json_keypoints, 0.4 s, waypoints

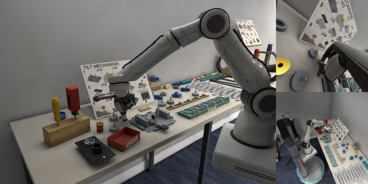R 648 95 24, -9 -23 -97, 62 -78 13, 1, tips 24 50 154, 26 81 157, 9 63 92, -14 60 82, -31 59 74. Base. Camera 121 881 476, 47 -83 -31, -87 -50 1
{"arm": {"points": [658.3, 122.7, 140.2, 641.5, 103.0, 22.6, 654.3, 86.9, 25.3], "thumb": [24.4, 50.0, 154.2], "index": [25.8, 81.3, 156.5], "middle": [9.1, 63.0, 92.0], "ring": [-14.4, 59.6, 82.0], "little": [-30.9, 59.1, 74.1]}, "base": [0.0, 0.0, 0.000]}

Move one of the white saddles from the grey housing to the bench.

{"arm": {"points": [658.3, 122.8, 116.6, 642.3, 102.7, -1.1, 654.3, 87.0, 1.7], "thumb": [24.9, 53.4, 153.1], "index": [26.8, 79.0, 155.5], "middle": [9.1, 63.0, 91.9], "ring": [-14.6, 60.0, 82.1], "little": [-30.5, 59.1, 73.9]}, "base": [-0.1, 0.0, 0.000]}
